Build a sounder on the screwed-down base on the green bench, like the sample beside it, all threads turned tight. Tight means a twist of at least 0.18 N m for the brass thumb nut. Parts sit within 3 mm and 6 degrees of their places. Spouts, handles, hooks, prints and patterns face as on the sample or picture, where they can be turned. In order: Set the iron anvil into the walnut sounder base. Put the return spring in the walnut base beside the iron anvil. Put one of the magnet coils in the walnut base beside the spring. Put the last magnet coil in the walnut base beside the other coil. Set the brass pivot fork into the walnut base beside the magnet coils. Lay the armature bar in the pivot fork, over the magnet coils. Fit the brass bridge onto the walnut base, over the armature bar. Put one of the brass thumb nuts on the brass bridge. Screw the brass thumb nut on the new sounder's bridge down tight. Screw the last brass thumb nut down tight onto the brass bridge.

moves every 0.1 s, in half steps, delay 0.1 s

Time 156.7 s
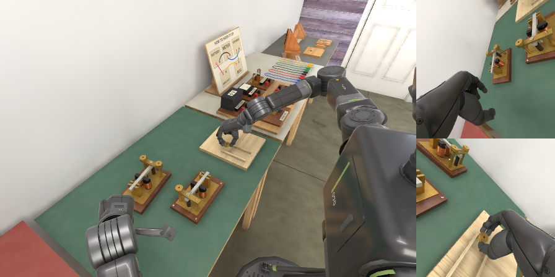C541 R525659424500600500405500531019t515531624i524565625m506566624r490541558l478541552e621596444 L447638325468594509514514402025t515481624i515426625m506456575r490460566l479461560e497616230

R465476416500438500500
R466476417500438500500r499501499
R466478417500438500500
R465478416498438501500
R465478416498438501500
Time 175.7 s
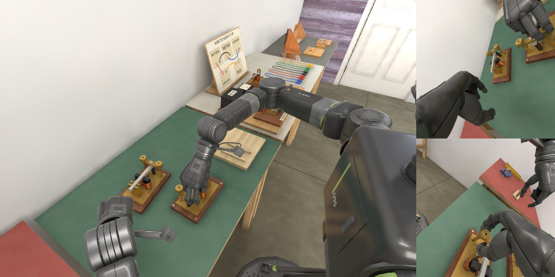C541 R494652358500600500447500415034t515524624i526577626m507570626r490540566l479539559e563602432 L447638324468594509514514402025t515481624i515426625m506456575r490460566l479461560e498616230

R489500496i497491499m499497499
R515500458500496500500i499491499m500500501e480494487
R521498458500468500500i499494499m500502501
R511496481503438500500i500495499
R502496496501422502500i501500500
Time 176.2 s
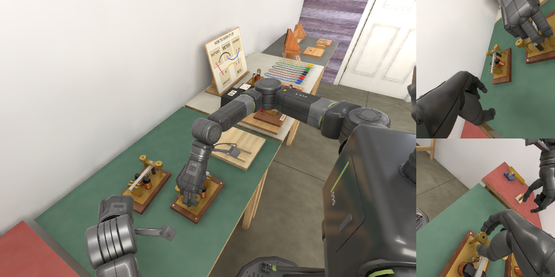C541 R494652354500600500460500408028t515524625i523567625m506569625r490540566l479539559e559601430 L447638324468594509514514402025t515481624i515426625m506456575r490460566l479461560e498616230

R500498497500420500500i501503501
R500500500499420498500
R502498499500424500500i500502500
R502498499500450500500
R502498499500480500500
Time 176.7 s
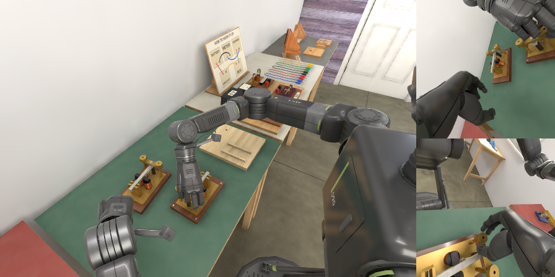C541 R494653353500600500527500404030t515524625i524569626m506569626r490540566l479539559e549605420 L447638324468594509514514402025t515481624i515426625m506456575r490460566l479461560e498616230

hold
R504498502
hold
Rt500503500i500499500m500498500
R504498502t500507499i500497500m500496499r500500499l500500499
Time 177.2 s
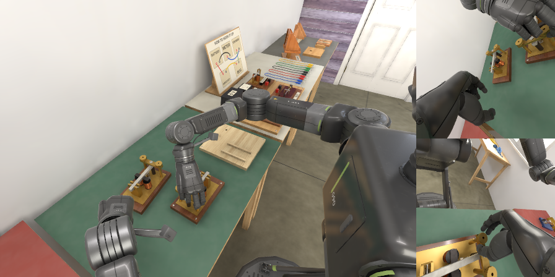C541 R494652353500600500530500405030t515524625i524569625m506569626r490540566l479539559e547605418 L447638324468594509514514402025t515481624i515426625m506456575r490460566l479461560e498616230

R507500502t500505500i500495500m500495500r500500501l500500501
Rt500505500i500495500m500495500
Rt500499500i500495500m500495500r500500501l500500501
Ri500495500m500495500
Ri500495500m500500499
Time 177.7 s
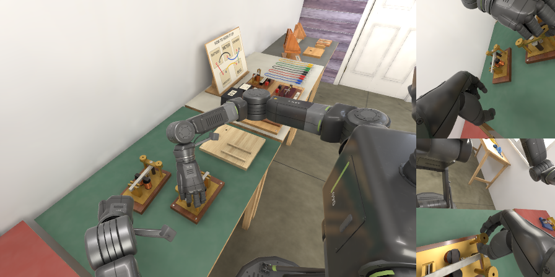C541 R495653354500600500530500405021t515527625i524563626m506563626r490540567l479539560e547605418 L447638324468594509514514402025t515481624i515426625m506456575r490460566l479461560e498616230

Rt501513497i499496499m500495498r500500498l500500499
R501498502t503526492i498492496m500491495r500500497l501500497
Rt503526491i498491496m500490496r500500497
R503498500500508500500t502523493r500500497l501501497e502492506
R502496499500520500500m499489496r500500497l501500497
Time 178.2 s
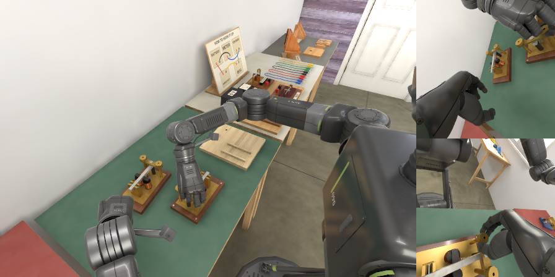C541 R495653354500600500530500405017t515530624i524562625m507562625r490540564l479539557e547605418 L447638324468594509514514402025t515481624i515426625m506456575r490460566l479461560e498616230

R502496499500530500500r500500497
R502496499500534503500r500500497l500500498
R500498500500534503500t504523492i498490497m499488495r500500497l500500498
R500498500500534500500t505526490i498489496m499486494l500500498
R500496500500534500500t506529489i498488496m499484493r500501498l500501498
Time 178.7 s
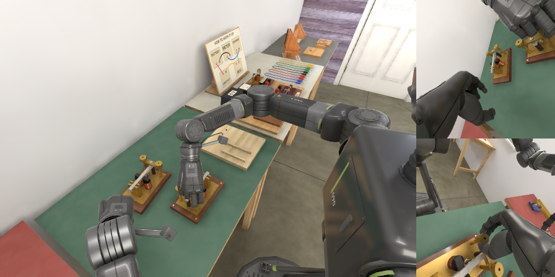C541 R495653354500600500501500400016t513531624i524560625m506563626r490540559l479539553e553604424 L447638324468594509514514402025t515481624i515426625m506456575r490460566l479461560e498616230

R497496500500536500500t506530487m500483492
R497496500498536501500r500501498
R498496501500536503500t507530488r499501499l500501499e518486517
R498496501501536502500
R497496500500536500500
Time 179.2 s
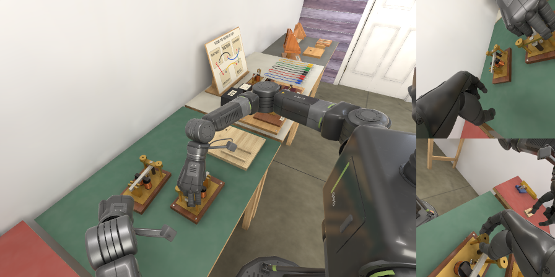C541 R495653354500600500470500405015t511531624i524559625m508564626r490541557l478541551e558602428 L447638324468594509514514402025t515481624i515426625m506456575r490460566l479461560e498616230

R496496501498528501500t510530488m497481491r500502499l500501500
hold
R497496502
Rt511530487m500483492
hold
hold
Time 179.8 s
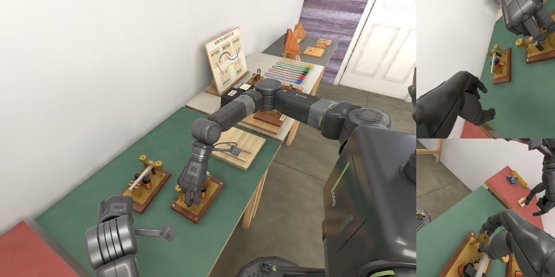C541 R495653354500600500459500409014t512532624i525560625m505562625r490543556l478542551e559602429 L447638324468594509514514402025t515481624i515426625m506456575r490460566l479461560e498616230

R499496498501516502500t510529488i497488495
R499496498501528502500
R498496501500534500500
R498496501500536500500
R498496501500536500500e502484503
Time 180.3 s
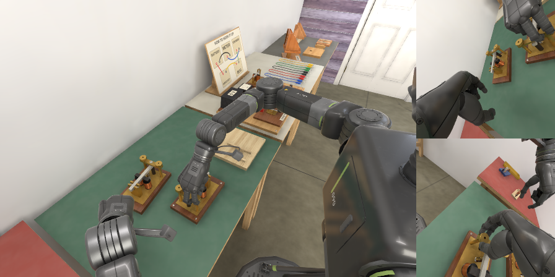C541 R495653354500600500444500417014t512532624i525559625m505563625r490543556l478542551e561601431 L447638324468594509514514402025t515481624i515426625m506456575r490460566l479461560e498616230

R498496501501536502500t512529487i496488495
R498496501501536502500
R497496502501534502500
R497496502500524500500
hold
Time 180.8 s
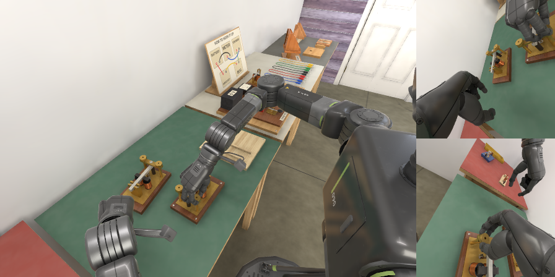C541 R495653353500600500422500438014t510531623i525559624m505563625r490543556l478542551e561599431 L447638324468594509514514402025t515481624i515426625m506456575r490460566l479461560e498616230

Rt515530488
hold
Rt516531487
hold
hold
R502498499500500500500t517531487
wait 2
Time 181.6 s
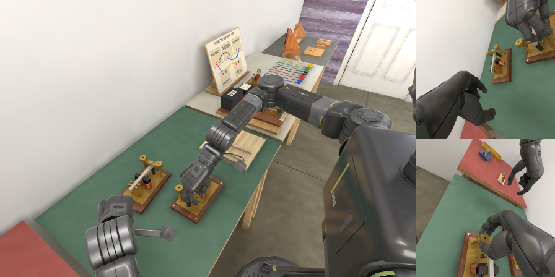C541 R495653353500600499422500437015t511531624i524559624m505563625r490543556l478542551e561599431 L447638324468594509514514402025t515481624i515426625m506456575r490460566l479461560e497616230

Rt518531486
R502498499500500500500
Rt494523490i498489496m500483493
Rt491509496
Rm500487494
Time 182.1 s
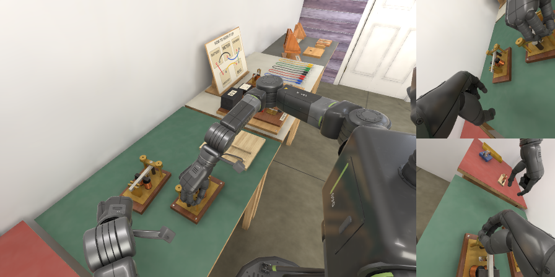C541 R495653352500600499422499437000t527551617i523557624m505559624r490543556l478542551e561599431 L446638324468594509514514402025t515481624i515426625m506456575r490460566l479461560e498616229

Rm500486494
Rt494508495i498489496
Rt492501499i499494498m501491495r500499502l501499501
Rt493485504i500505501m501501498r500497503l501498505
Rt491473506i501513502m502510500r500498505
Rt490470507i501513502m501511501r500499508
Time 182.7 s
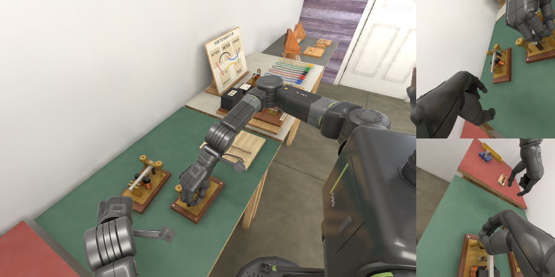C541 R495653352500600499422499437000t526547617i523562625m505562624r490541559l479540555e561599431 L447638324468594509514514402025t515481624i515426625m506456575r490460566l479461560e498616230

Rt488469507m501510501
Rt488479503i500503500m500503500l500500502
Rt496496501
Rt500505500i500499500
Ri500499500l500500502
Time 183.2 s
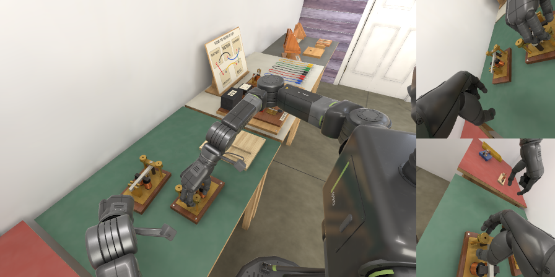C541 R495653353500600499422500437036t513519624i523571626m506570625r490541566l478540558e561599431 L447638325468594509514514402025t515481624i515426625m506456575r490460566l479461560e498616230

Rt502505500
Rt501503500i500499499
Rl501499501
hold
R501494502
R500484503501504502500
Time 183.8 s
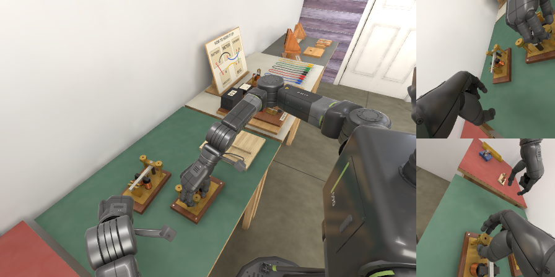C541 R495653353500600499422500437030t515524624i523569625m506570625r490541566l479539560e561599431 L447638324468594509514514402025t515481624i515426625m506456575r490460566l479461560e498616230

R498476504
R500474503
R494478505502494499500
R481482512502480499500
R469488519502468499500
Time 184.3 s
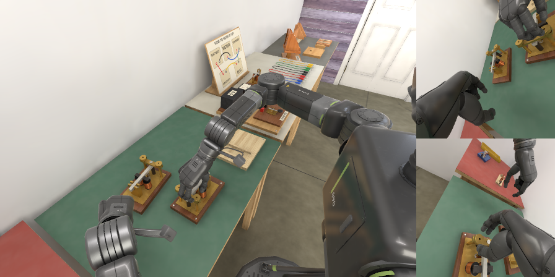C541 R494648354500600500423500436030t515524624i524569625m506570625r490541566l479539560e561597431 L447638324468594509514514402025t515481624i515426625m506456575r490460566l479461560e498616230

R466492524500464500500
R466496524500462500500
R467498523501462502500
R464496523501462502500
R464498523500462500500
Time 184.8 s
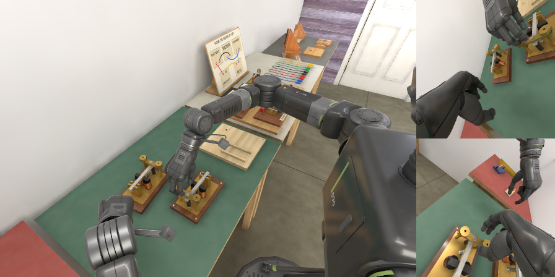C541 R483646361500600501451501413030t515524624i524569625m506570625r490541566l479539560e556598428 L447638324468594509514514402025t515481624i515426625m506456575r490460566l479461560e498616230

R472504519500466500500
R484518512501478502500e482508483
R494526505501490502500
R500524503
R501514502
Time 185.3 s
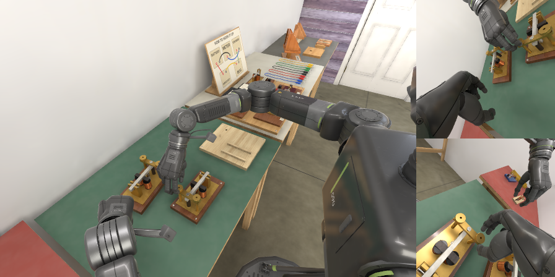C541 R479651364500600501466501406030t515524624i524569625m506570625r490541566l479539560e552601424 L447638324468594509514514402025t515481624i515426625m506456575r490460566l479461560e498616230

R501508502
hold
R502500499
hold
hold
hold
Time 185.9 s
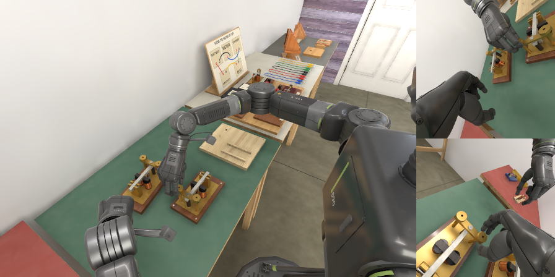C541 R479653364500600501466501406030t515524624i524569625m506570625r490541566l479539560e552602424 L447638324468594509514514402025t515481624i515426625m506456575r490460566l479461560e498616230

R506498498500498500500
R508498497500496500500t500506499i500497499m500498499r500500499l500500499
Rt500501500i500499500m500499500r500499500
Rt500503500i500497500m500496500
Rt500502501i500497501m500497501r500500501
Ri500496500m500496500l500500501
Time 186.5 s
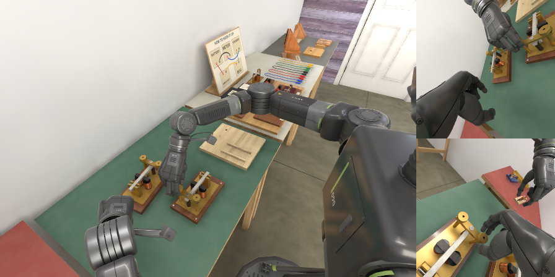C541 R479653364500600501468501405025t515527624i524567625m506567625r490540566l479539559e552602424 L447638324468594509514514402025t515481624i515426625m506456575r490460566l479461560e498616230

Rt500504500i500496500m500496500
Rt500499500i500495500m500495500
Ri501500500
Rt501510498i499496499m500497499r500500499l500500499
R503498500t502524493i498492497m500493497r500500497l501500497
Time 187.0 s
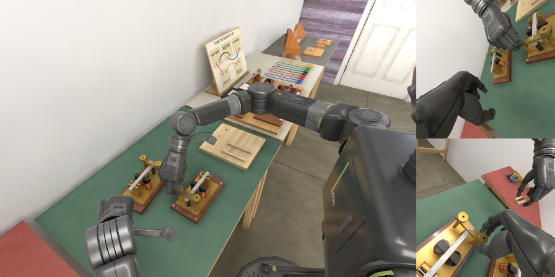C541 R479652363500600501468501405021t515527625i524563626m506563626r490540567l479539560e552602424 L447638324468594509514514402025t515481624i515426625m506456575r490460566l479461560e498616230

Rt503529490i498488496m500490495
Rr500500497l501500497
R502498499498502501500t503528489i498486495m499487494r500500497l501500497
R503498498498512501500t503528489r500500497
R503498498500524500500t503529489i498485495r500500497l500500498
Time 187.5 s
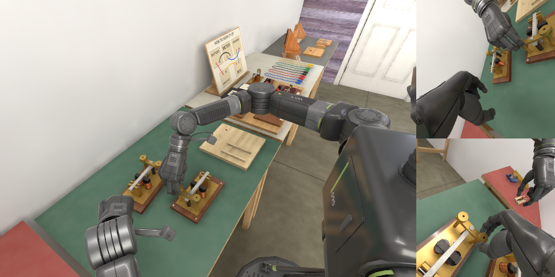C541 R479653364500600500466500406017t515530624i524562625m506562625r490540562l479539555e553602424 L447638324468594509514514402025t515481624i515426625m506456575r490460566l479461560e498616230

R502498499500530500500t504531487m499486493r500500497l500500498
R502498499500530500500l500500498
R500498500500530500500t504524491i497490497m500489495r500501497l500501498
R500496500500532500500t504522492i497492497e511484511
R500496500500532500500t505524492i497491497m500488495l500501499
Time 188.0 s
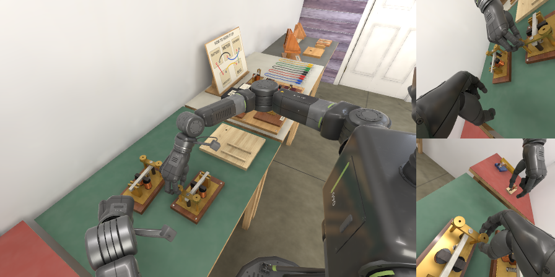C541 R480653363500600501446501416016t513531624i525560625m506563625r491540558l479539553e555601427 L447638324468594509514514402025t515481624i515426625m506456575r490460566l479461560e498616230

R500498500501530502500t506527490i498489496m499486494r499501499l500501499
R498498501500530503500t508530488i498488495m499484493
R498496501498532501500t509531487r499501499l500501499
R498496501500532500500t510531487r500502499
R498496501501530502500
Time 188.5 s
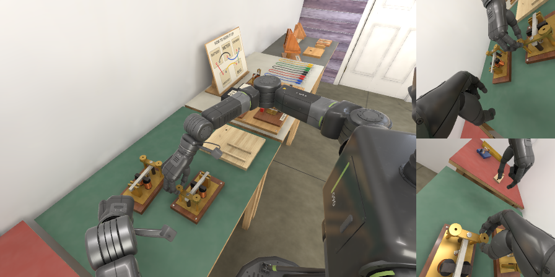C541 R480653363500600500423500436014t510532624i525559624m506563625r490542556l478541551e558598429 L447638324468594509514514402025t515481624i515426625m506456575r490460566l479461560e498616230

R498496501501520502500
Rt514531487i496489496m499484493
hold
hold
Rt516531487m499484492
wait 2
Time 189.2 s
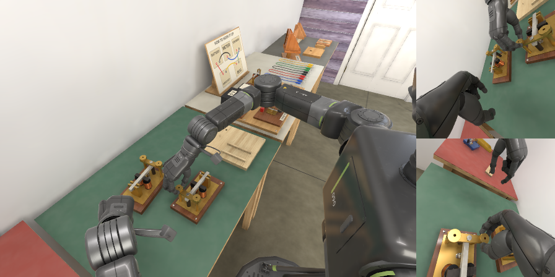C541 R480653363500600500417500444014t511531624i524560625m505563625r490543556l478541551e558597429 L447638324468594509514514402025t515481624i515426625m506456575r490460566l479461560e497616230

R502498499500500500500
hold
Rt515532486i497488495
hold
R502498499500500500500
hold
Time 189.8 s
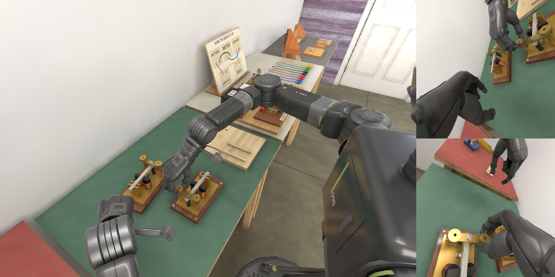C541 R480653363500600500417500444015t512531624i524559624m505563625r490543556l478541551e558598429 L447638324468594509514514402025t515481624i515426625m506456575r490460566l479461560e497616230

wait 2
Rt511523492i498491497m501488495
Rt503507499i499497500m500496499
Rt500499500i500501500m500501500
Rt500499500i500501500
Rt501499500i500503500m500502500
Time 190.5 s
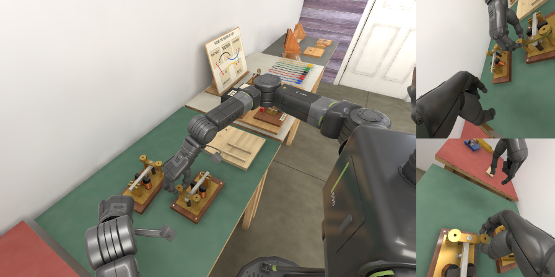C541 R480653363500600500417500444019t511529624i524561625m505565625r490543556l478541551e558598429 L447638324468594509514514402025t515481624i515426625m506456575r490460566l479461560e498616230

Rt501499500i500503500m500502500
Rt502495500i500506500m500506500r500499502l500499501
Rt503495500i499506500m501504500r500498504l500499503
Rt503497500m501502500r500499503l501498506
Rt502500500r500499506
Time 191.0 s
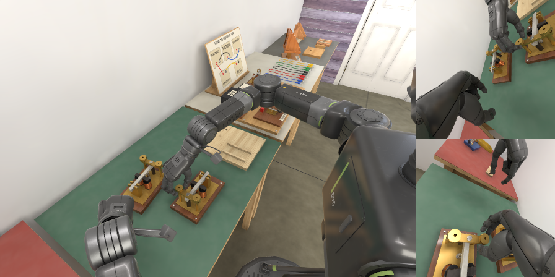C541 R480653363500600500417500444030t514524625i524568625m506570625r490541559l478540554e558598429 L447638324468594509514514402025t515481624i515426625m506456575r490460566l479461560e498616230

Rr500499505
Rr500499505l500500502
Rr500500502l500500502
Rr500500502
Rl500500502
Rt500501500i500501500
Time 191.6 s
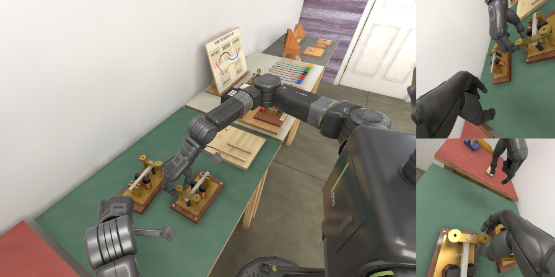C541 R480653363500600500417500444029t515524625i523569625m506569625r490540566l478539559e558598429 L447638324468594509514514402025t515481624i515426625m506456575r490460566l479461560e498616230

R502486503501502502500i500500501m501499500
R500468510501504502500
R506450531505510506500i500499500
R518444557508516514500
R528442579512520519500
R533446588512524519500
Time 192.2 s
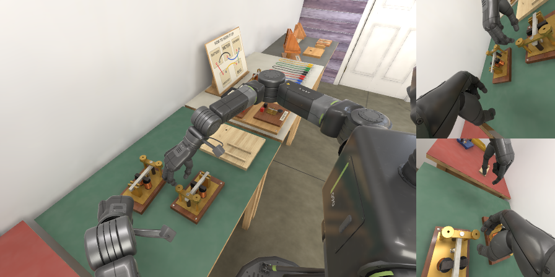C541 R482643371493600505413496451028t515525625i523568625m507568625r490540566l478539560e567593435 L447638324468594509514514402025t515481624i515426625m506456575r490460566l479461560e498616230

R531448590515526519500e573476535
R532452587516524518500
R525464572514520515500t500494500i500506500m500506500
R518480552510516510500
R509490528
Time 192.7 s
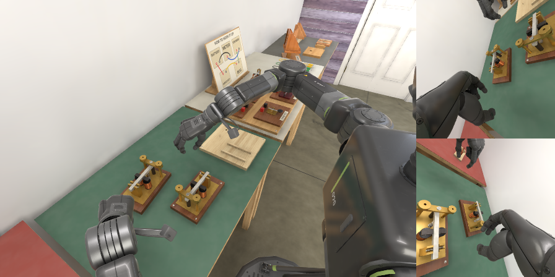C541 R488632392481596518406488468030t515524625i523569625m507569625r490540566l478539560e581589441 L447638324468594509514514402025t515481624i515426625m506456575r490460566l479461560e498616230

hold
R503498500501500502500
hold
hold
R502498499
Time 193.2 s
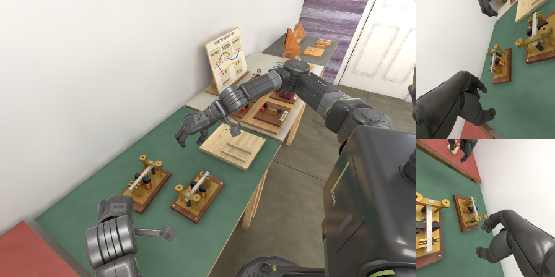C541 R489631396479595521405486471039t515520625i523574625m507574625r490540566l478539560e584589442 L447638324468594509514514402025t515481624i515426625m506456575r490460566l479461560e498616230

hold
hold
hold
hold
hold
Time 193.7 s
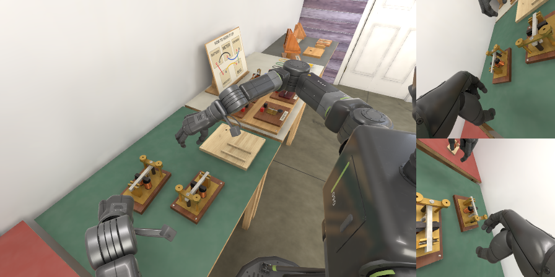C541 R489631396479595521405486471039t515520625i523574625m507574625r490540566l478539560e584589442 L447638324468594509514514402025t515481624i515426625m506456575r490460566l479461560e498616230

hold
hold
hold
hold
hold
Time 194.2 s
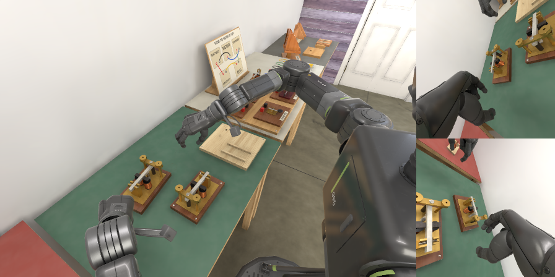C541 R489631396479595521405486471039t515520625i523574625m507574625r490540566l478539560e584589442 L447638324468594509514514402025t515481624i515426625m506456575r490460566l479461560e498616230

done
